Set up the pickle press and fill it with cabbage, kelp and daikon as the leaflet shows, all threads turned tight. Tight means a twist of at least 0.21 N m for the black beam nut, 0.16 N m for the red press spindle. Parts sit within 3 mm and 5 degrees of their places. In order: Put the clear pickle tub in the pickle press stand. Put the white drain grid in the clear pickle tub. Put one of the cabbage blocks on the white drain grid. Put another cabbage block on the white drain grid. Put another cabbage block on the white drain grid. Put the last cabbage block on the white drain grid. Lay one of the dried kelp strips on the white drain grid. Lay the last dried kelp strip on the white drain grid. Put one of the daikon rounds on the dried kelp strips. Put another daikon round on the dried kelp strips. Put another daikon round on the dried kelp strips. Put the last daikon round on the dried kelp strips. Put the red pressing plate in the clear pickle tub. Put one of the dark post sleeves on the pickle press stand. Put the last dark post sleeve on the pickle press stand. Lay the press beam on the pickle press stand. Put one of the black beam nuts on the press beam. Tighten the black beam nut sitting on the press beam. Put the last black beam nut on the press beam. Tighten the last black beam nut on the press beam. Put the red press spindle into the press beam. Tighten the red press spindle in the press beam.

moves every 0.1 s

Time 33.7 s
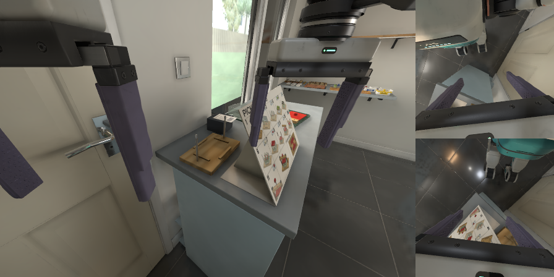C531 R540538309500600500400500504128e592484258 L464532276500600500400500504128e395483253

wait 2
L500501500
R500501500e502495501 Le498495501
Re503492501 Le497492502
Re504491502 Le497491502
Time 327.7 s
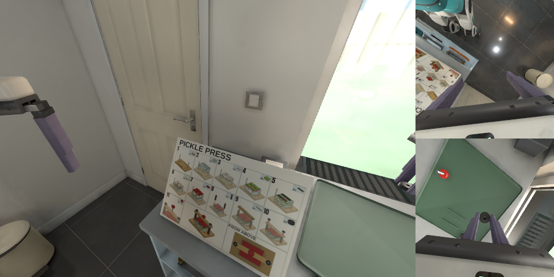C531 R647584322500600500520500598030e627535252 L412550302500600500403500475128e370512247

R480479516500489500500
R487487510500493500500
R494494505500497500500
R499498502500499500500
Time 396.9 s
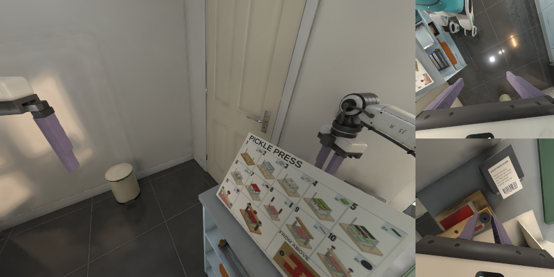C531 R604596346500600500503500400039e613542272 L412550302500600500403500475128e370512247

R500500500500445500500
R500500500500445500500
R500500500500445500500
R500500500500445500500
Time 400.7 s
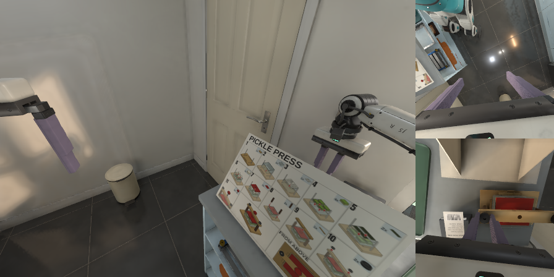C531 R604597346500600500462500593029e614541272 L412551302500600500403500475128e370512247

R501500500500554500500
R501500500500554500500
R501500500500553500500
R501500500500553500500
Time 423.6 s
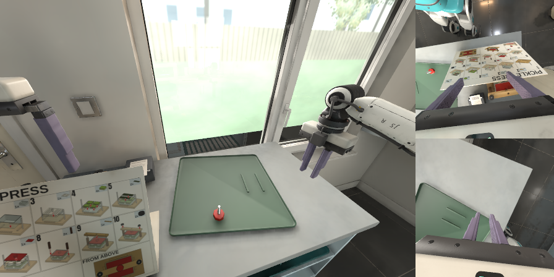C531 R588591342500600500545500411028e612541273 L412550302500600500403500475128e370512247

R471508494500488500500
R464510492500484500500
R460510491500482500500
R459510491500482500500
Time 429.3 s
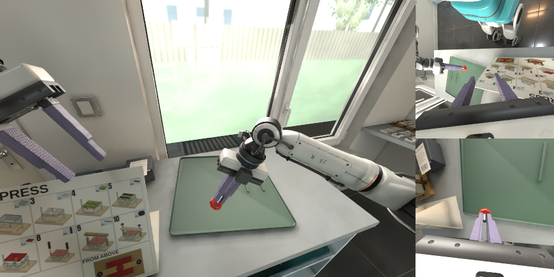C531 R508597323457590502589543489010e599557281 L442547304552586498423545455058e368517248

R498470493497505517500 L532495503496495483500
R498470492497505517500 L532495503496495483500
R499470492496505517500 L532495502495495483500
R499470492496505517500 L531494502495495483500
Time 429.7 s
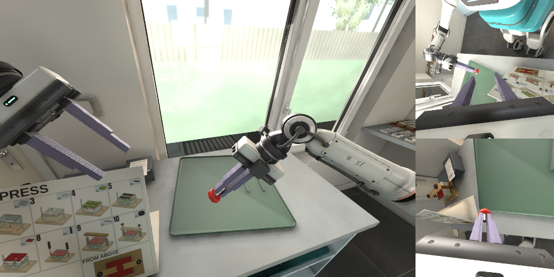C531 R507585320437578503576562481010e606559276 L455545305569572497438558447058e367520248

R499469492496504517500 L531494503495496483500e498506500
R500469492496504516500 L531494503495496482500e499505501
R500469492496504516500 L531494503494496482500
R500469492495503517500 L529494503494497483500
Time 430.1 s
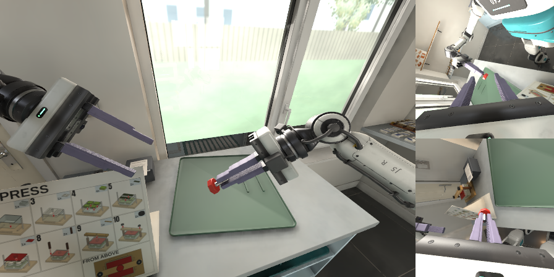C531 R507572316420560504557578473010e613562269 L469543306586551496458567438058e367523249

R500469492495503517500 L529493502494497483500
R501468492495503517500 L530493503494497483500
R501468492495502517500 L530493502494498483500
R501468492494502517500 L529493503493499483500
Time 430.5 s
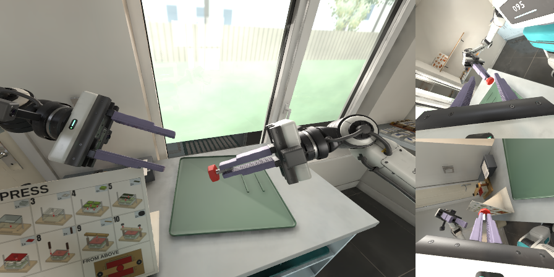C531 R508558313407538504534587465010e617566262 L482540307596527496478568430058e368527253

R501468492494502517500 L528493503493499483500
R502468492495501517500 L526493502494499484500e506508515
R502469492495501517500 L521494501495499487500
R502471493495501516500 L515496501496499491500
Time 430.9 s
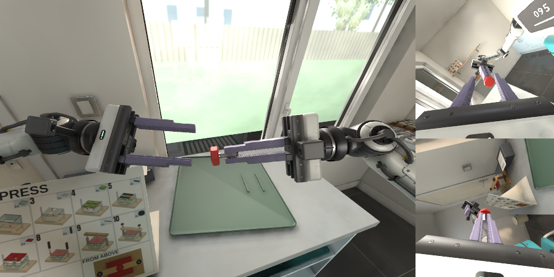C531 R508543309401513504510590457010e619570256 L493536308600504495494564424058e370530260

R502477494496500512500 L507498501498500495500
R501485496497500508500
R501492498498500504500
hold
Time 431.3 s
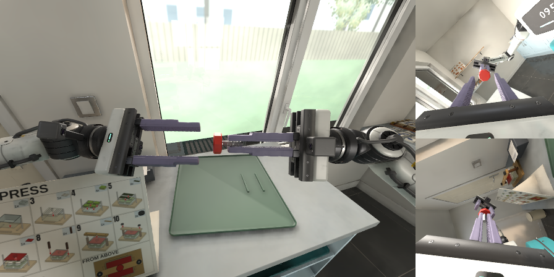C531 R509536307400500505498588453010e619572254 L495536308600500495497563423058e371532262

R500500500500500501500
hold
hold
hold
hold
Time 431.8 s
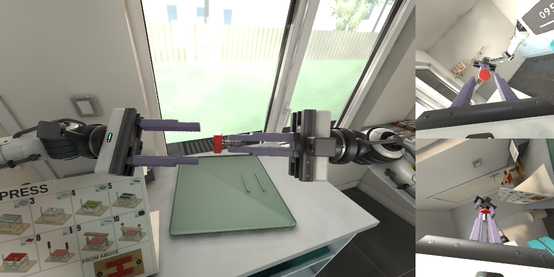C531 R509536307400499505497588452010e619573254 L495536308600500495496563423058e371532262

L508500500
L516499500
L518499500
L516500500
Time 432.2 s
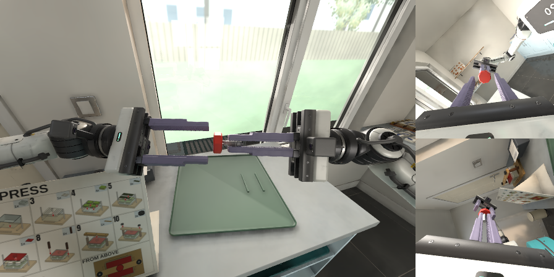C531 R509536307400500505497588452010e619573254 L500536308600500495496563423058e373531265

L513500500
L511500499
L507500500
hold
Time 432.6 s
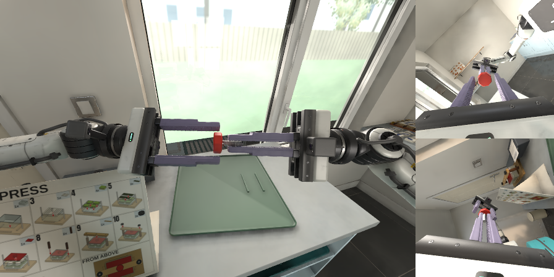C531 R509536307400500505497588453010e619573254 L505536308600500495496563423058e376531269

hold
L499500500500500500472
hold
L500500500
hold
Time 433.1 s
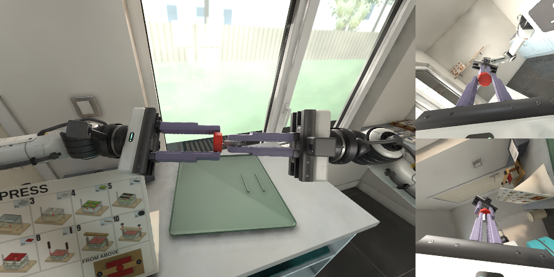C531 R509536307400500505497588452010e619573254 L505536308600500495496563423041e376531269

hold
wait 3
R500500500500500500518
hold
hold
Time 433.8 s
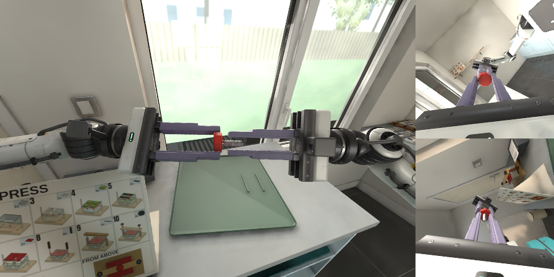C531 R509536307400500505497588452029e619573254 L505536308600500495496563423041e376531269

hold
R506500500
R518500499
R525500499
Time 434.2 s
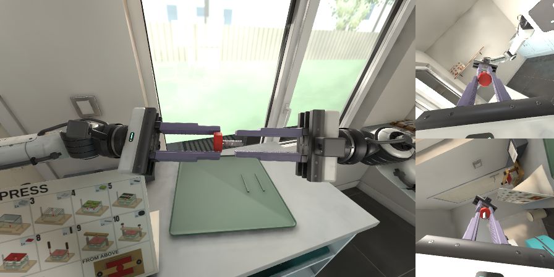C531 R514536307400500505497588452028e620573252 L505536308600500495496563423041e376531269

R525500499
R517500499
R507500500
hold
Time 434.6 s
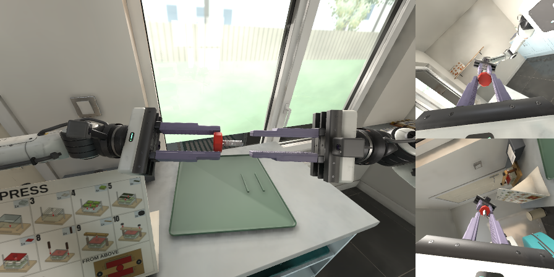C531 R520536307400500505497588452028e623572247 L505536308600500495496563423041e376531269

hold
hold
R506502499500500495532 L492501502496500503500
R513505497500500490500 L484502504492500506500
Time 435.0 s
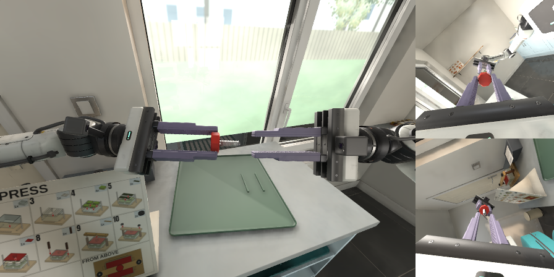C531 R522537307400505505502588452028e623570247 L503536308600503495495560420041e375530268

R520508495500500486500 L476503506489499508500
R524510495499499483500 L472504507486498509500e493482483
R526510495499500481500 L470505507484498510500
R527510495500500481500 L469505508484498510500
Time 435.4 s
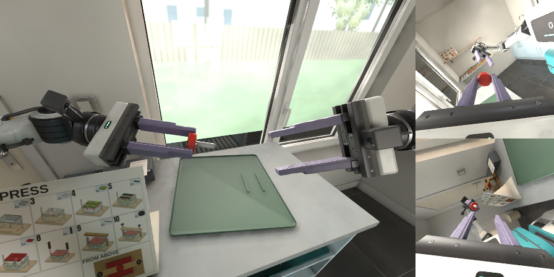C531 R533541304405530505524584451060e628560245 L490538311599516496490540409041e372524261

R527511495500500481500 L469505508484497510500
R527510496499500482500 L469505509485497511500
R527510495499500481500 L469505508485496511500
R528510495499499481500 L469504508485495510500
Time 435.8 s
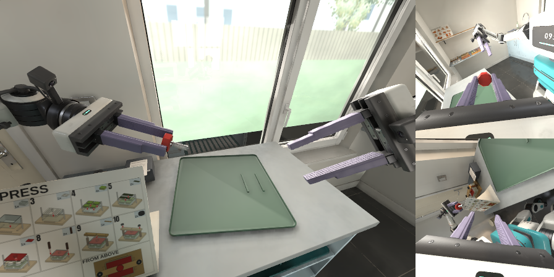C531 R545545302417556504547573451060e630553245 L476540315595531496491516402041e370520256

R528510495499499481500 L469504508485495510500
R528509495499500481500 L469505508485494510500e499499497
R529509495500500481500 L469505508485494511500e498502497
R529509495500500481500 L468505508486493511500e500498499
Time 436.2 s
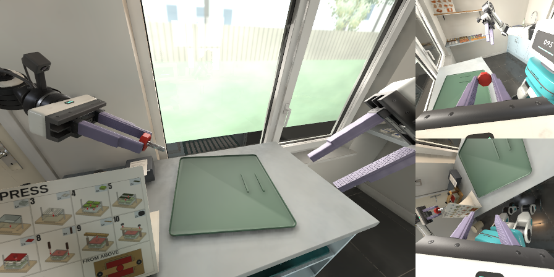C531 R558550300436577503566557450060e629547248 L462543319589545496499493400041e370520254

R529509495499500481500 L468504508486492510500e501495499
R529508495499500482500e500484502 L469504508486492510500e501497500
R530507495499500482500e503481497 L468504508487492510500
R531507494499500481500e502480495 L468504508487491511500e502495501
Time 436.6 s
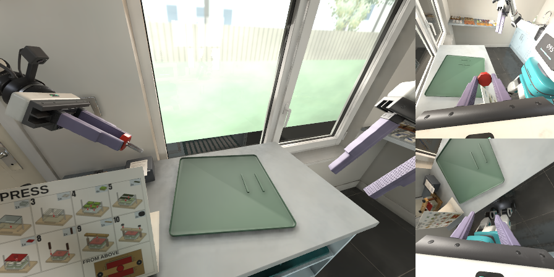C531 R571554297460592502578535449060e629542249 L448545323582557497514474405041e370518254

R530508494500499481500e502477492 L468504508487490511500
R530507495500499481500e503474488 L468505508488490510500
R530505496499500481500e502470486 L468504508489490510500e504496505
R528505495499501482500e501471485 L468504508489489510500e504496506
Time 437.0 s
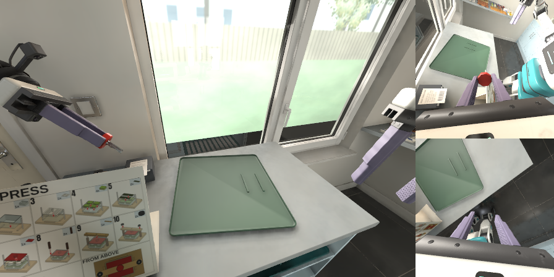C531 R584556295487599500585511449060e630530244 L434546326573569497534461415041e372516256

R523504496500501486500e501479488 L468506508489489510500e506492506
R517503497500500490500e500487492 L468506508489489510500
R509502499e500493495 L468506508490488511500
L468506508491487511500e505498507
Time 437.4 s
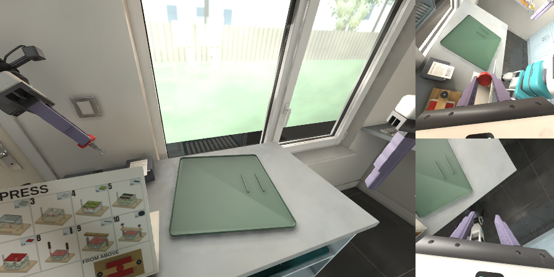C531 R590557294499600500586501449060e630523240 L419549330561579497555455430041e375512258

L468507508491487510500
L468509508491487510500
L468509508492486511500
L468509508493486511500
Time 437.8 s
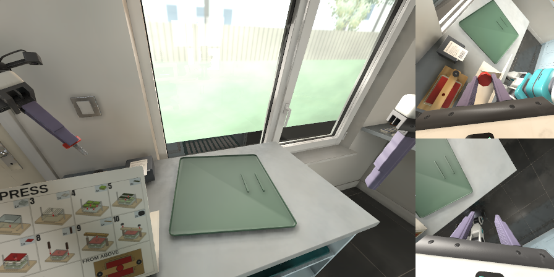C531 R590557294499600500586501449060e630523240 L405552334549587498575457449041e377511262

R500500499 L468511508493486510500
L469512507493486510500
L469514507494485510500
L470515508495485510500
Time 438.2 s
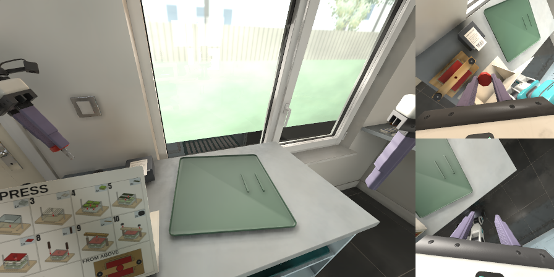C531 R590557294499600500586501449060e630523240 L391558337536593499590465472041e380510265

L471517508495485511500e503506507
L472518507496485511500e499510506
L473521506497484510500e498507503
R500500500 L476523505497484510500e499505502
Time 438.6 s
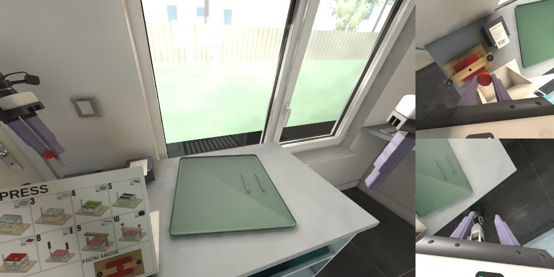C531 R590557294499600500586501449060e630523240 L379567340521598499598479496041e381513268

L479525505497484510500e498508501
L482527505498484510500e495510499
L486529503499485510500e492512496
L490528502500486509500e492512495
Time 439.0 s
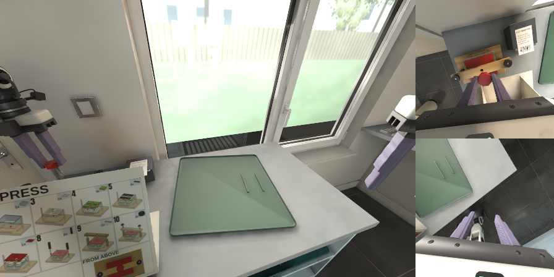C531 R590557294499600500586501449060e630523240 L372579342506600500598494520041e379518268

L495521501500489507500
L497514500500492504500
L499507500500496502500
hold
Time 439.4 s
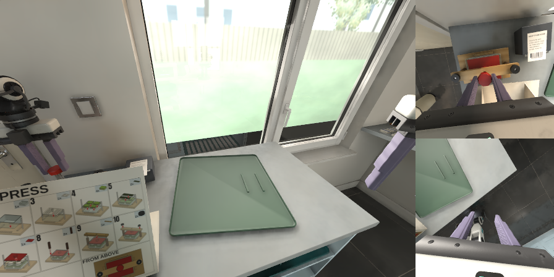C531 R590557294499600500586501449060e630523240 L371585342500600500595500530041e377520267

hold
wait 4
L500502501
L500504501
L500507501
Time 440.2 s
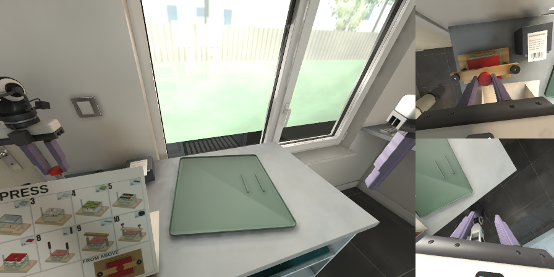C531 R590557294499600500586501449060e630523240 L371585342500600500596500530041e377520267

L500509500
L500509500
L500509500
L500510500
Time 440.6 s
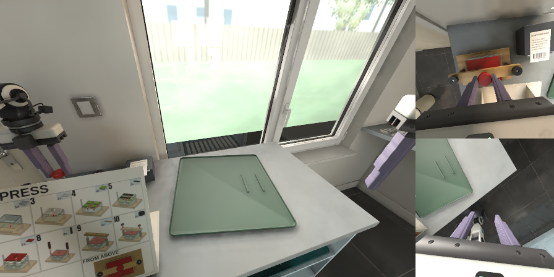C531 R590557294499600500586501449060e630523240 L371589342500600500596500530041e377522268

L500510499e496510498
L500507499e497508498
hold
hold
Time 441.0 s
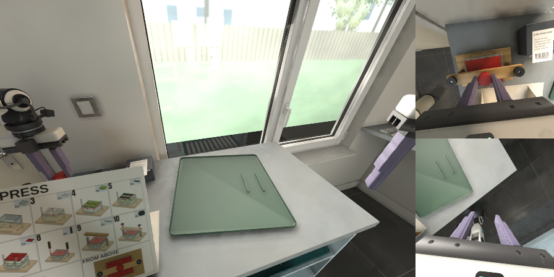C531 R590557294499600500586501449060e630523240 L371592342500600500596500530041e376524267

hold
L500501500500522500500
L500501501500543500500
L500501501500551500500
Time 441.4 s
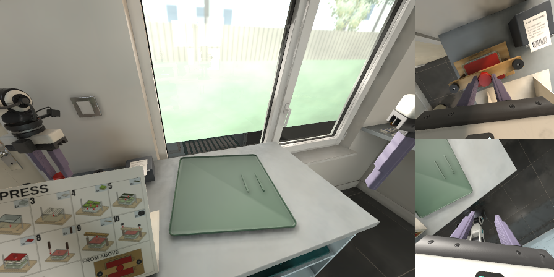C531 R590557294499600500586501449060e630523240 L371592342500600500600500498041e376525267

L500501500500552500500
L500501500500552500500
L500501500500552500500e500499500
L500501501500552500500
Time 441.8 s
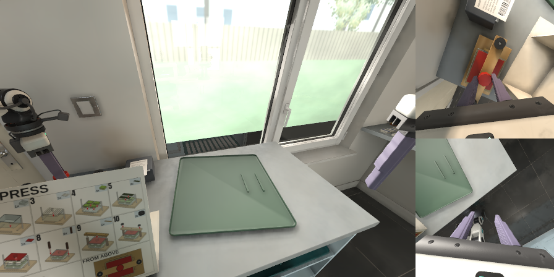C531 R590557294499600500586501449060e630523240 L371592342500600500569500428041e376525267

L500501501500551500500
L500501501500551500500
L499501501500552500500
L499501501500552500500
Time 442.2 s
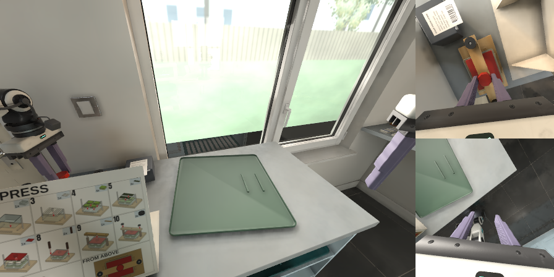C531 R590557294499600500586501449060e630523240 L371592342500600500498500400041e375527267

L499501501500552500500
L500501501500552500500e501498502
L500501501500551500500
L500501501500551500500
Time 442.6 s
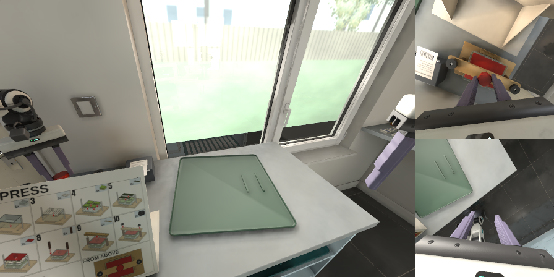C531 R590557294499600500586501449060e630523240 L371592342500600500428500431041e375527267

L500501501500548500500
L500501501500530500500
L500501501500511500500
hold
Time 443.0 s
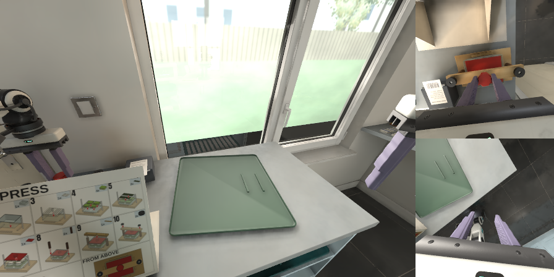C531 R590557294499600500586501449060e630523240 L371592342500600500404500471041e375527267

hold
L500501501500499500511
hold
hold
hold
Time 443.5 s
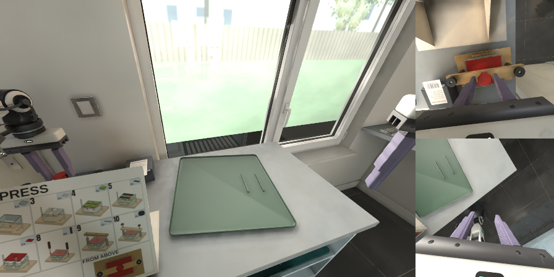C531 R590557294499600500586501449060e630523240 L371593342500600500404500470052e375528267

L500500500500496500500
L500500500500477500500
L500500500500456500500
L500500500500447500500e501495501
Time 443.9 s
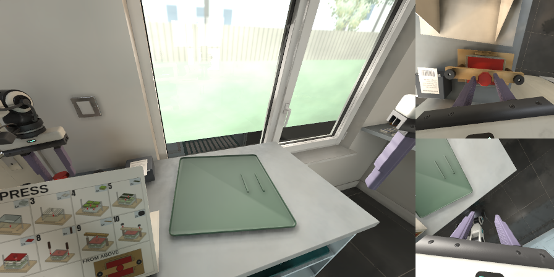C531 R590557294499600500586501449060e630523240 L371593342500600500420500440052e375528267

L500500500500445500500
L500499500500445500500
L500500500500445500500
L500500500500445500500
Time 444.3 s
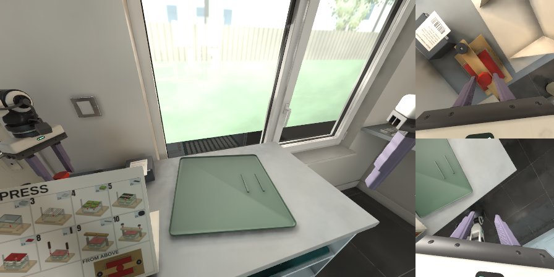C531 R590557294499600500586501449060e630523240 L371593342500600500491500400052e376526267

L500500500500445500500
L500500500500445500500
L500500500500445500500e501495499
L500500500500445500500
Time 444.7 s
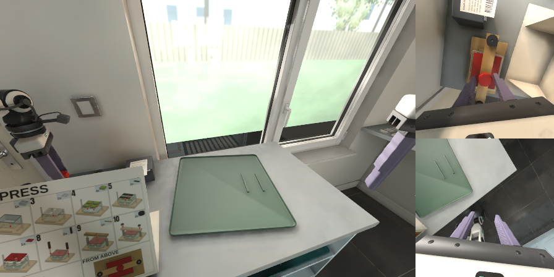C531 R590557294499600500586501449060e630523240 L371593342500600500568500427052e376526267

L500500500500445500500
L500500500500445500500
L500500500500445500500
L500500500500445501500
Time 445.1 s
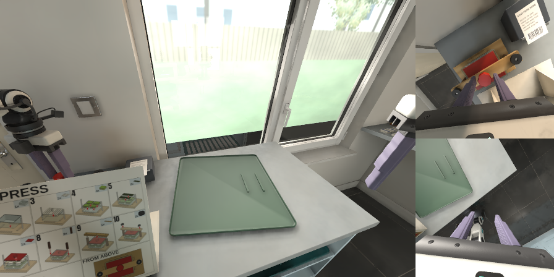C531 R590557294499600500586501449060e630523240 L371593342500600500600500501052e376525267

L500500500500445501500
L500500500500445500500e501495500
L500500500500445500500
L500500500500445500500
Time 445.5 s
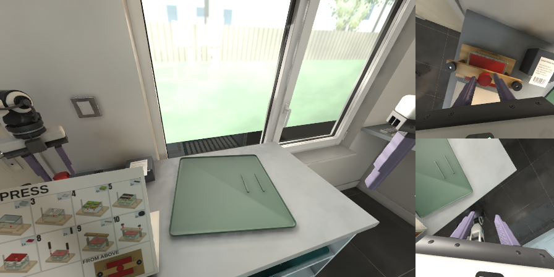C531 R590557294499600500586501449060e630523240 L371593342500600500566500575052e376524267

L500500500500445500500
L499500500500445500500
L500500500500445501500
L500500500500445501500
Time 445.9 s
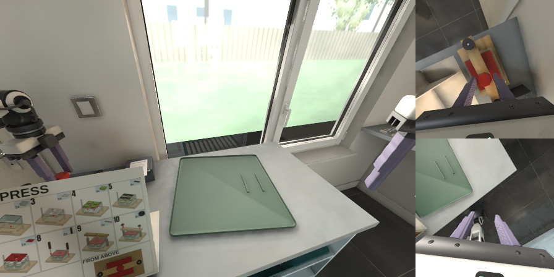C531 R590557294499600500586501449060e630523240 L371593342500600500488500599052e376524267

L500500500500445500500
L500500500500445500500
L500500500500449500500
L500499500500465500500
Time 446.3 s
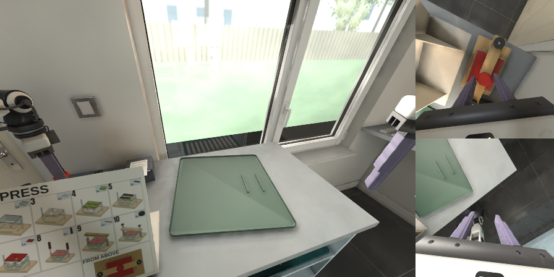C531 R590557294499600500586501449060e630523240 L371593342500600500420500560052e377523268

L500499500500483500500
L500499500500494500500
L500500500
hold
L500500500500501500478
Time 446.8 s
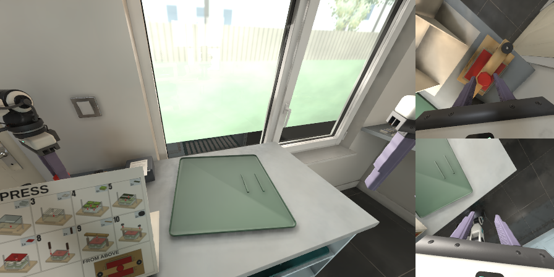C531 R590557294499600500586501449060e630523240 L371593342500600500411500546052e377523268

hold
hold
hold
hold
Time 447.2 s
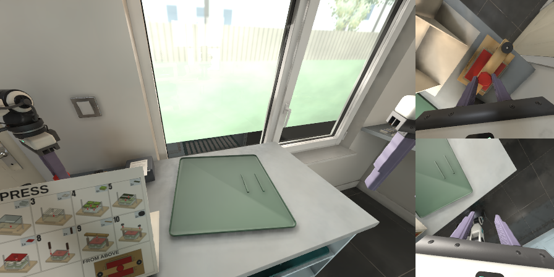C531 R590557294499600500586501449060e630523240 L371593342500600500412500547041e377523268

hold
L500500500500503500500
L500500500500523500500
L500500500500544500500
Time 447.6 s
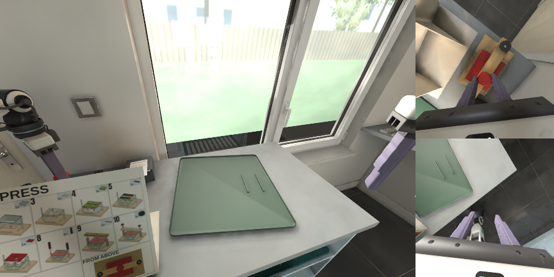C531 R590557294499600500586501449060e630523240 L371593342500600500419500559041e376523267

L499500500500553500500
L499500500500555500500
L499500500500555500500
L499500501500555500500
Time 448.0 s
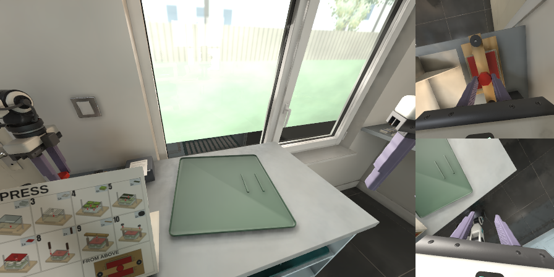C531 R590557294499600500586501449060e630523240 L371593342500600500488500599041e376525267

L499500501500555500500
L499500501500555500500e501499501
L499500501500555500500
L499500501500555500500
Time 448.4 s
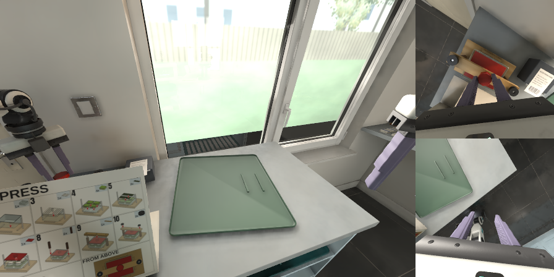C531 R590557294499600500586501449060e630523240 L371592342500600500566500575041e376525267

L499501501500555500500
L499500501500555500500
L499500501500555500500
L500501502500555500500
